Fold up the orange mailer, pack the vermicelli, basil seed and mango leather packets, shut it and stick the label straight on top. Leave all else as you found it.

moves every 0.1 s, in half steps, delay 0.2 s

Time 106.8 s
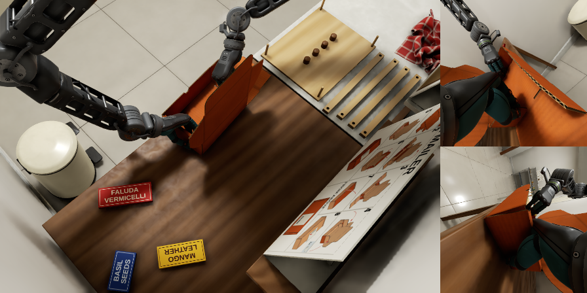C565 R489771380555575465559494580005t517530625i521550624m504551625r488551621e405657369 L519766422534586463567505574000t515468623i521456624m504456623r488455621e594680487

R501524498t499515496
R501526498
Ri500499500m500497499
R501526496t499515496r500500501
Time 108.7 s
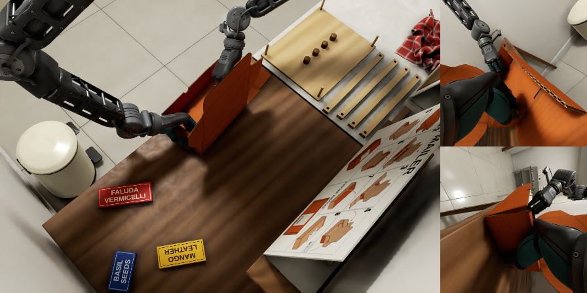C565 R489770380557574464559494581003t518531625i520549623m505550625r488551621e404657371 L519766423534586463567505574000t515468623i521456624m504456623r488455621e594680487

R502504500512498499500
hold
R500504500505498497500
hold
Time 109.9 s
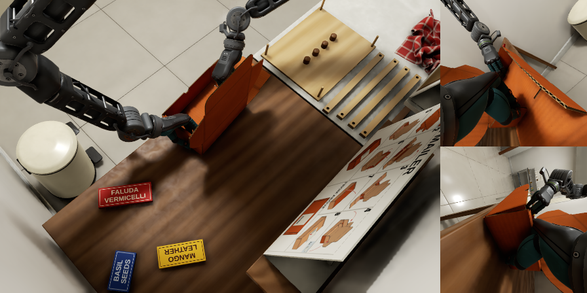C565 R489771380556575466559493581004t517531625i521549624m505550625r488551621e405658369 L519766422534586463567505574000t516468623i521455624m504456623r488456621e594680487

hold
R498526500t502536485i497488494m497491495r500497499
Ri496490494
Rt501536485i495491495
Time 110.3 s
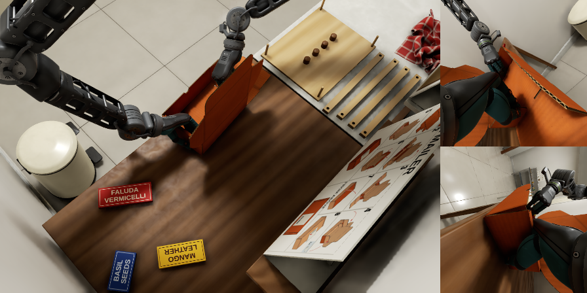C565 R490771380557574465558493581004t518530625i524547623m507549625r488550621e405658370 L519766422534586463567505574000t516468623i521455624m504456623r488456621e594680487

hold
Ri498489494
hold
hold
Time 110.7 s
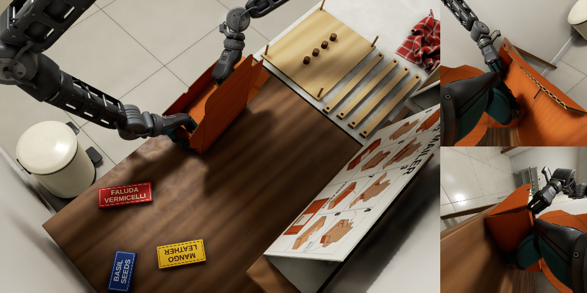C565 R489771380555576465559494581004t516530625i518549623m504549625r488550621e405658370 L519766422534586463567505574000t516468623i521455624m504456623r488456621e594680487

Rt502530488i503492496m501493496
Rt502526491i503494498m501494497r500498499
R500526498t501523493i502495499m500495498
Rt501521494i500496499r500499499
Rt501519495i499497499m500496498
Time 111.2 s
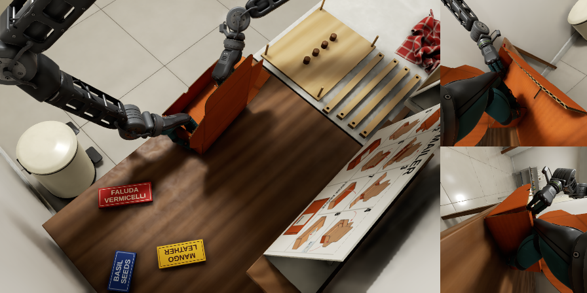C565 R489771380555576465559494581004t516530625i521549624m504549625r487550621e405658370 L519766422534586463567505574000t516468623i521455624m504456623r488456621e594680487

R500528498t501518495i500498499r500499500
hold
Rt501517495m500497498
Ri500499499
hold
Rt500516496
Ri500499500
hold
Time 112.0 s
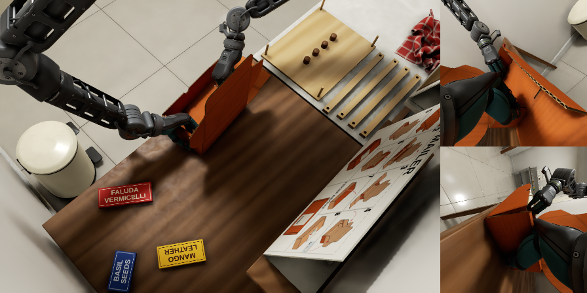C565 R489771381555576465559494580006t515528625i521549624m503550625r487550621e405658370 L519766422534586463567505574000t516468623i521455624m504456623r488456621e594680487

Rt500508498m500499499
Rt500501500i500501500m500500501r500501500
Rt500498500i500503500m500502500r500502500
R497526497t500497500i500506500m500504500r500505500
Rt501497499m500505499r500505500
Ri500505501m500504500
Ri500504501
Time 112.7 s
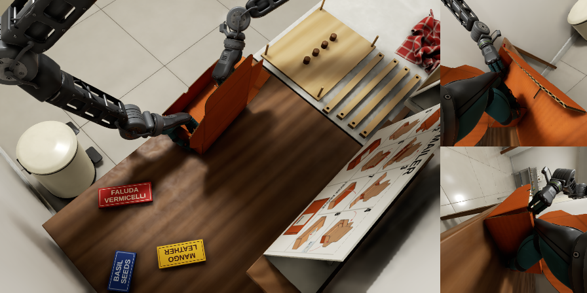C565 R489771381556576466559493581014t515524625i521552623m503553625r487554621e405658370 L519766423534586463567505574000t516468623i521456624m504456623r488455621e594680487

Ri501504501
hold
Ri501504501 Lm501510494r501503498
Ri500504502
hold
Ri500504502 Lr500502499
hold
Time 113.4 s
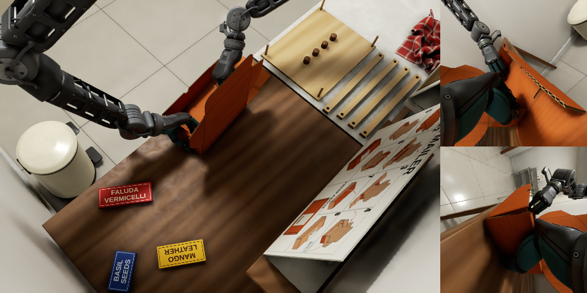C565 R489771381556576466559493581016t516523625i521554623m503555625r487556621e405658370 L519766423534586463567505574000t516468623i521456624m504456623r488455620e594680487

Ri501505502
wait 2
R497518495494498493500i501506502
R497512497497498497500
R500506498498498499500t500502500
R500500500500498500500t500504500
hold
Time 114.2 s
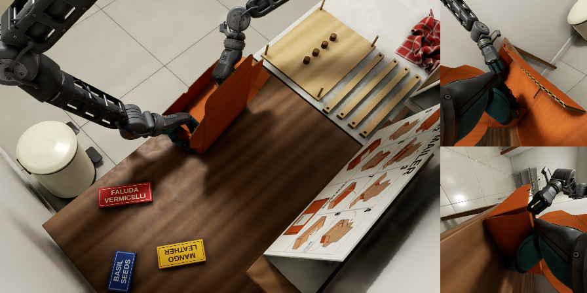C565 R489771381555576466559494581017t516523625i521555623m503555625r487556621e405658369 L519766423534586463567505574000t516468623i521456624m504456623r488455620e594680487

Ri500503501
R500502500t499503500i500499500
Rt499504500i499499500
Ri499498499
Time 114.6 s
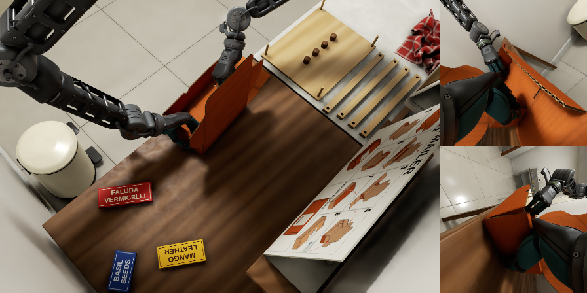C565 R489771381555577467558494581017t516525625i521559625m503555625r487556621e405657368 L519766423534586463567505574000t516468623i521456624m504456623r488455620e594680487

Ri500497499
R502498500500500500500i500501499m500507500r500507500
R501486496506498507500t499506499i500504501m500508500r500508500
R500470492512498514500t499507499i500506501
R499462488514498517500t499508498
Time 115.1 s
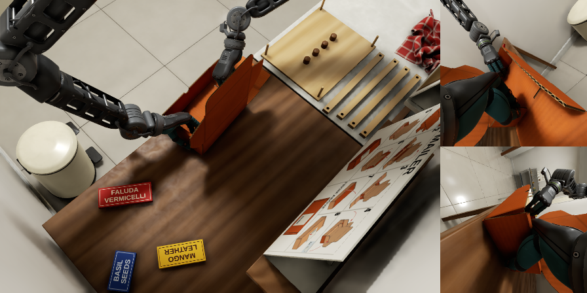C565 R489770381554578468558494581019t515526625i521558624m503560625r487561621e405656367 L520766423534586463567505574000t516468623i521456624m504456623r488455620e594680487

R498464490514498517500t500507498
R499478494511498512500i500501500
R498492499
R499500502
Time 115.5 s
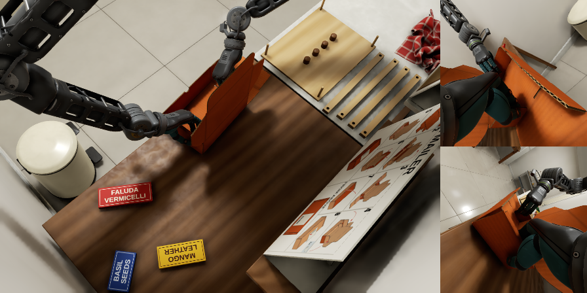C565 R489763379545586476558493581015t515533624i521562625m503563625r487564621e406649354 L519766423534586463567505574000t516468623i521455624m504456623r488456620e594680487

Rt500501500
Rt500500501
R497478503t500493500i500507500m501507500r500506500
R490438509500502500500t500491500
R484422512501508498500t500492500
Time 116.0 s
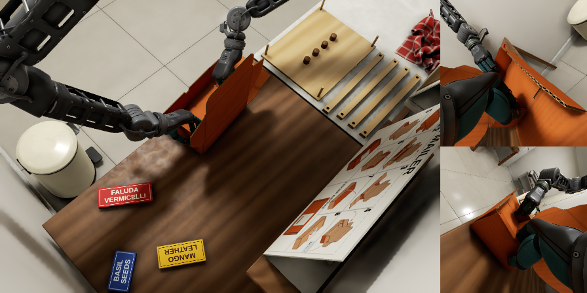C565 R488763380544586476558492581015t515533624i521563625m503563625r487564621e405648353 L519766423534586463567505574000t516468623i521456624m504456623r488456620e594680487

R482444513507518496500
R485474514511528493500
R484490512513534493500t501500500e470492561 Lt506471488m501510493
R481496513513538493500e474496564
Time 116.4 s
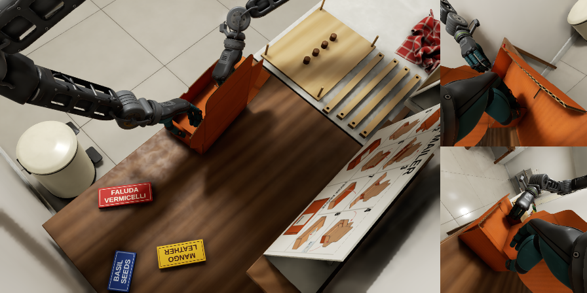C565 R485750382544587476564489576031t514524624i521569625m504570625r487570622e398639359 L519766423534586463567505574000t516468623i521456624m504456623r488456620e594680487

R484498510513538493500e479498565
R482498513515538492500
R484498512515538492500
R482498513513538493500
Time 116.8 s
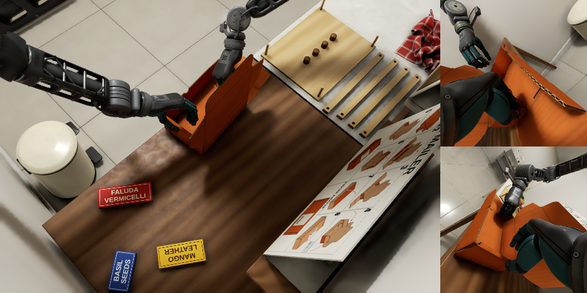C565 R482749385541587473582477552030t515524624i521569625m504570625r487570622e393638372 L519766423534586463567505574000t515468623i521456624m504456623r488455620e594680487

R483498514513536493500
R485498514512536491500
R484498512512538491500
R485496514515538492500
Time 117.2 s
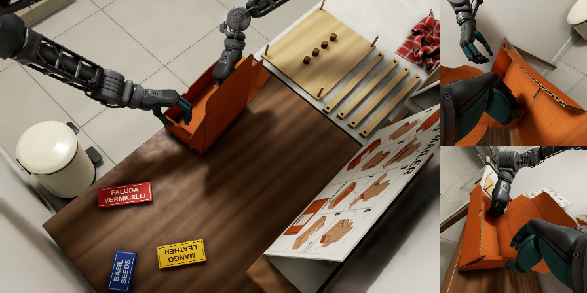C565 R478748387539588471591469530030t515524624i521569625m504570625r487570622e391638384 L519766423534586463567505574000t515468623i521456624m504456623r488455620e594680487

R485496514515536492500e498496542
R484496512513536493500e500500525
R485496514513538493500e501502514
R487496514515538492500e502504508
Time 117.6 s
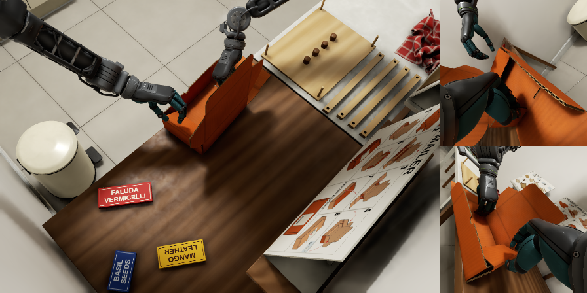C565 R475748390536588470593462501030t515524624i521569625m504570625r487570622e390637393 L519767423534586463567505574000t515468623i521456624m504456623r488455620e594680487

R487496514515536492500e503506503
R486498512515536492500e502506501
R484496512513536493500e504508499
R485496514513538493500e504510499
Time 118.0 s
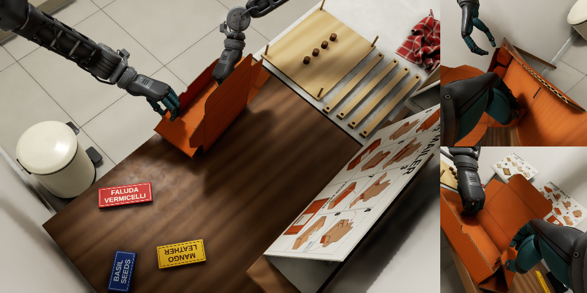C565 R471747393533590470586459470030t515524624i521569625m504570625r487570622e391638393 L519767423534586463567505574000t515468623i521456624m504456623r488455620e594680487

R485496514515538492500e505512497
R486500512515536492500e506514499
R490506509513532493500e508518500
R495518505509524496500e511526502
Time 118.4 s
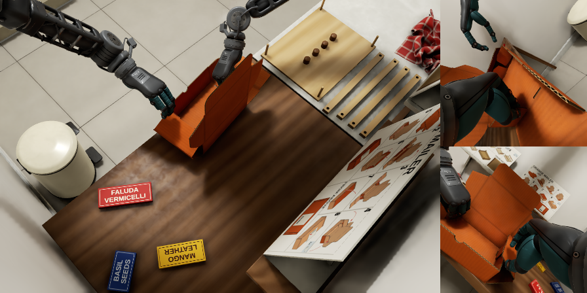C565 R468746395530591471574459447030t515524624i521569625m504570625r487570622e392640393 L519767423534586463567505574000t515468623i521456624m504456623r488455620e594680487

R502534500503512497500e516536498
R505538497e518536498
R505524497500500500500e512520497
Lm501511493
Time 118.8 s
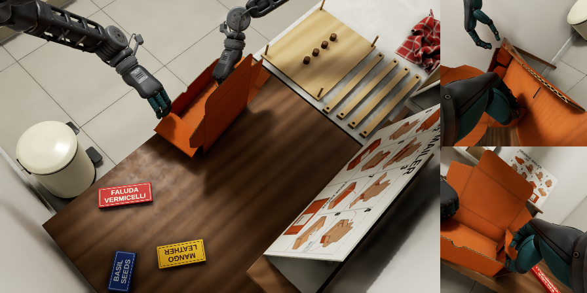C565 R468751396529591471564459435030t515524624i521569625m504570625r487570622e395646393 L519767423534586463567505574000t515468623i521456624m504456623r488455620e594680487

hold
hold
hold
R502504501
R502506501
